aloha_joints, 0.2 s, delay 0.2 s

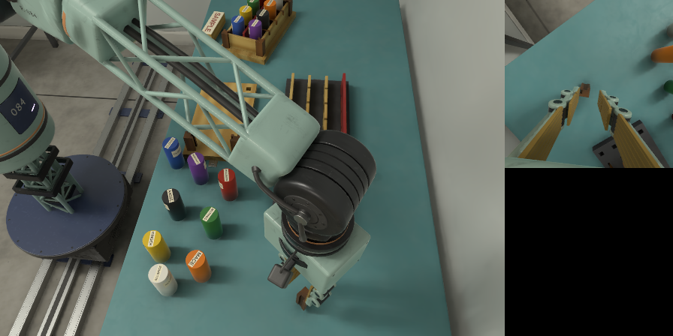R joints 25 66 46 0 69 -75, 990 -452 89, -1 1 -100, -76 65 1, 41. Torso joints 155. Camera 968 -684 775, -13 56 -82, 99 14 -5
[0.441, 1.158, 0.801, 0.001, 1.196, -1.306, 0.24, 0.155]

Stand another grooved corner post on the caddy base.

[0.444, 1.164, 0.791, -0.001, 1.180, -1.291, 0.24, 0.156]
